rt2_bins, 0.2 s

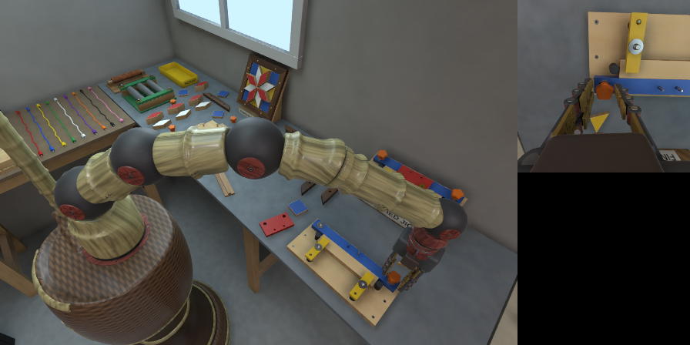R 498 -647 73, 1 0 -100, 1 100 0, 39. Base. Camera 3 -594 820, 51 48 -71, 68 -74 -1

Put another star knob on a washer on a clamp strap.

0 128 128 131 128 128 128 180 128 128 128
